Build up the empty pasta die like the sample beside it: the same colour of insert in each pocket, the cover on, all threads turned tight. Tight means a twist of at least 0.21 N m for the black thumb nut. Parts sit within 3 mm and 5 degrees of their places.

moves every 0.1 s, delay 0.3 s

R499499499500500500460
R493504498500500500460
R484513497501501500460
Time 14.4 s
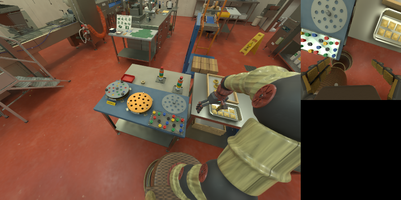C552 R608658350499600499600501502132e564533274

R474523497501502499500
R466531497501503499460
R462536496500503500460
R462539496500502501460
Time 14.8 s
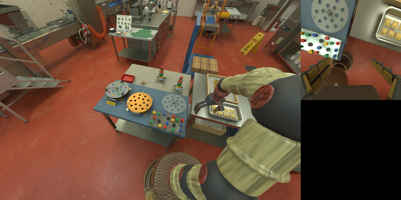C552 R603662349500600500600500501128e563533274

R464541496501502501460
R466542496501502501460
R471543496501502501460
R476545497501502501460
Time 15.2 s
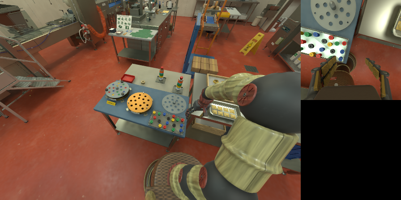C552 R588679349501600499600499497095e562536279

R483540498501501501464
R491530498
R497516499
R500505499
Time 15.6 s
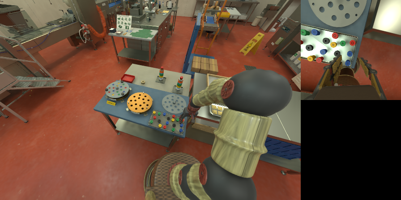C552 R576698347500600499600500494058e561542290

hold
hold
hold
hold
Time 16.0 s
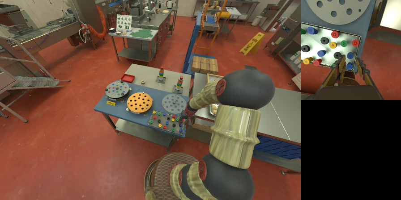C552 R575705347500600500600500494036e562546296

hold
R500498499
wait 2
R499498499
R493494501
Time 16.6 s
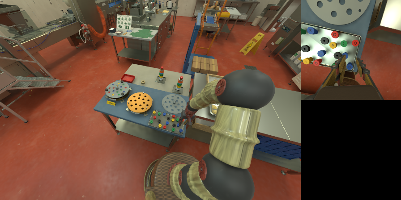C552 R575705347500600500600500494036e562546296

R486492503
R485498503
R489506502
R495506501
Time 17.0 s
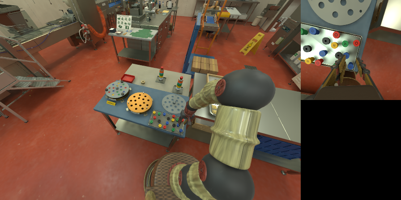C552 R572704348500600500600500494036e561545295

R499501500
hold
hold
hold
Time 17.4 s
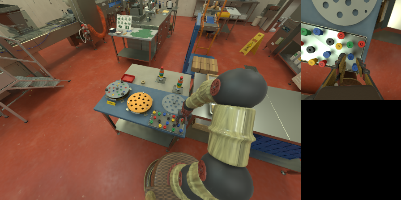C552 R569705349500600500600500494036e559546297

hold
R500507500
R500514500
R500516499
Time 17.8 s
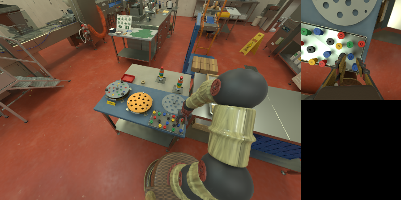C552 R569705349500600500600500494036e559546297

R500513499
R500511499
R500509499
R500505499
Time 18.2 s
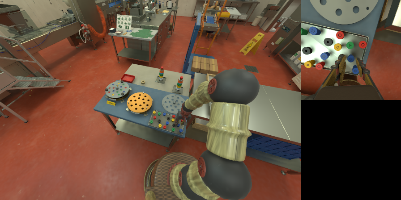C552 R569711349500600500600500494036e560549301

hold
hold
R501499499500500500481
hold
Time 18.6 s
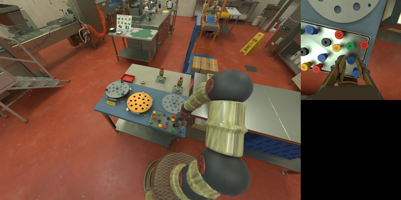C552 R569715349500600500600500494036e560552304

hold
R500499499
hold
hold
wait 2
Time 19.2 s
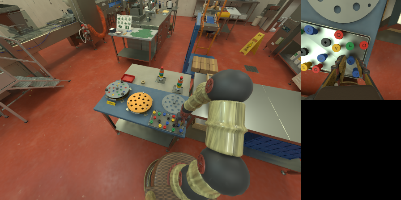C552 R569715349500600500600500494033e560552304

hold
hold
hold
hold
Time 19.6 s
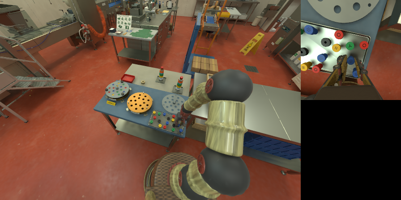C552 R569715349500600500600500494026e560552304

R500485499
R499471500
R493459504500501500500
R485456509
R473462518
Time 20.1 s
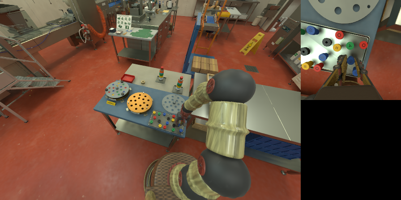C552 R568711349500600500600500494026e560551302

R463473526499501500500
R457484531
R455491532500502501500
R455495531
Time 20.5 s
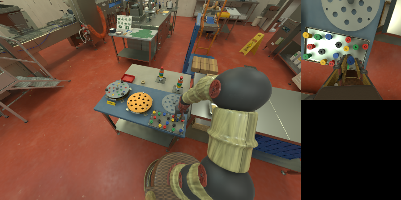C552 R560695355501600500600499493026e555543294

R455497529501501501500
R455499530501501501500
R455499531501502501500
R455500531
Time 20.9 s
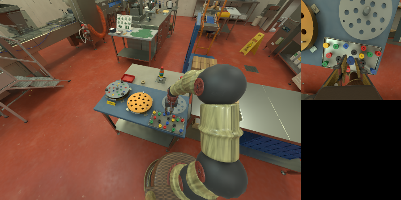C552 R542692369501600499600499490026e547544298

R455500531501501501500
R456500531501502502500
R456501530
R457503529501501501500
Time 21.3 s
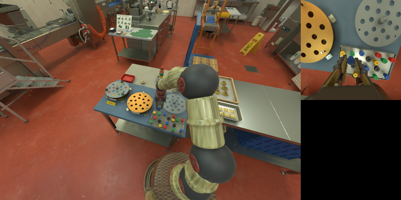C552 R522692382501600499599499488026e539549307

R460504528501501501500
R470506521500501501500
R481507513501501501500
R492505505
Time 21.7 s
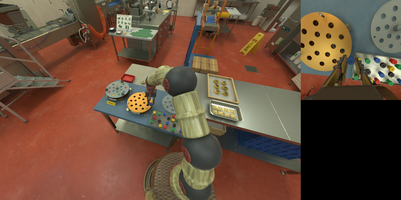C552 R504693395501600500599499486026e529557316

hold
R501498498
hold
R501500499
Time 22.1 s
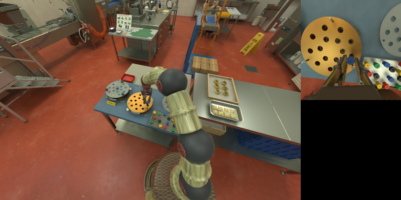C552 R497696401500600500599500485026e525563321

R502503500
R503506500
R504507499
R503508499
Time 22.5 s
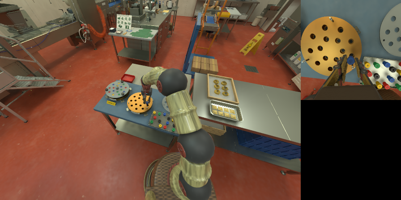C552 R496696401500600500599500485026e524563321

R502510499
R502512499
R501513499
R501512499500500500510
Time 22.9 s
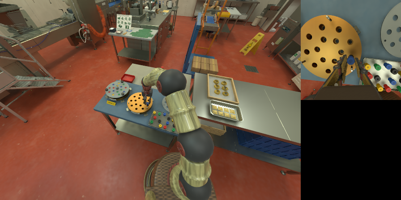C552 R497700401500600500599500485026e524565323

R501507499
hold
hold
hold
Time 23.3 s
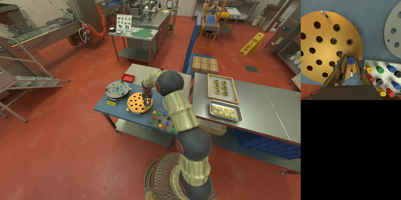C552 R497706401500600500599500485026e524568325

hold
hold
hold
hold
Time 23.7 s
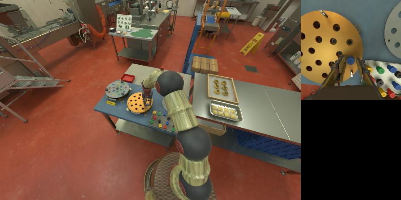C552 R497707401500600500599500485036e523569326

hold
R501497498
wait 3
R502486499
R504473497
R513467487
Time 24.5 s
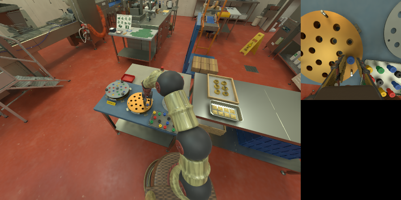C552 R497706401500600500599500485036e524568325

R524471475
R532481467
R537493463
R540500461
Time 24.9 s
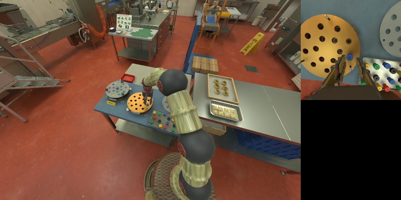C552 R500698398500600500599500485036e526562320

R539499462
R539499461
R539499461
R539502461
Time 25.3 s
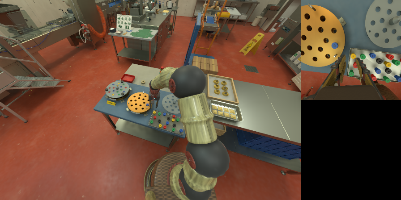C552 R514694384500600501599501485036e534552310

R539506461
R536513464
R531519469
R521521479
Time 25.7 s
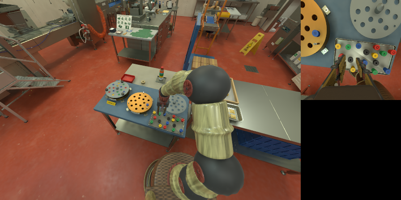C552 R530694367499600501599501485036e542546300

R511519489
R504511496
hold
hold
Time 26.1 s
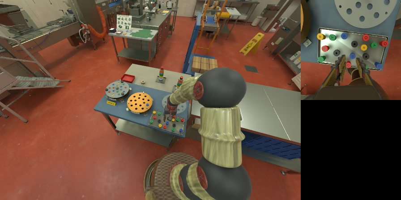C552 R543702355499600500599501485036e547546297

hold
R502506500
R502513502
R502516501
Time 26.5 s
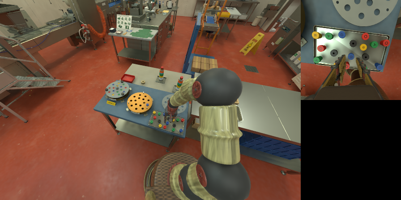C552 R544705354500600500599500485036e547547299

R501513501
R501511498
R501509498
R501505499
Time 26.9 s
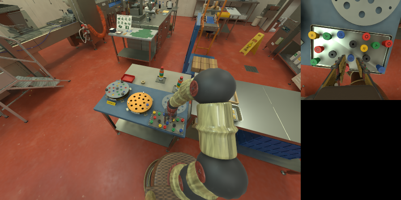C552 R544710354500600500599500485036e547550303

hold
R501498499
R501498499500500500481
hold
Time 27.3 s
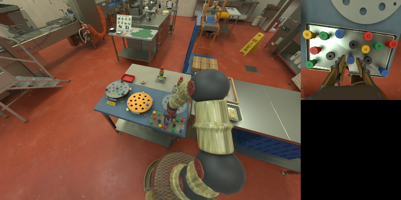C552 R544715354500600500599500485036e547553306

hold
R501499499
hold
R501499499
hold
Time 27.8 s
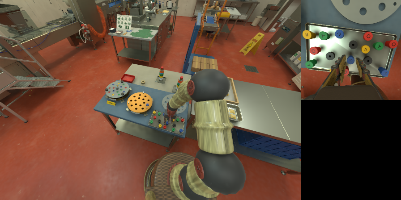C552 R544715354500600500599500485032e547553306

hold
hold
hold
R499486500
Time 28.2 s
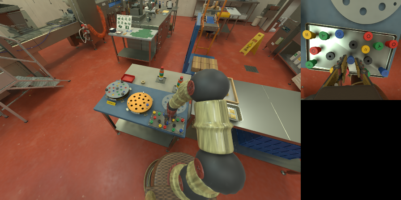C552 R544715354500600500599500485026e547553306

R496473502
R486463508
R476462513
R467466521
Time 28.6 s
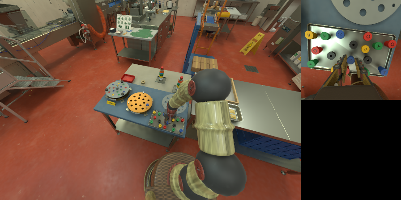C552 R543711354500600500599500485026e547552304

R461474525
R457482527
R456486528
R456490527
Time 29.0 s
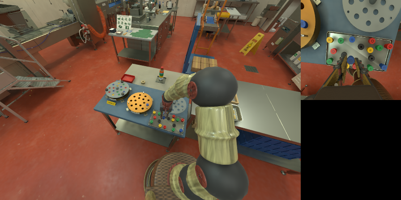C552 R532697362501600500599499485026e543546298

R456493527
R456496527
R455497527
R455498527
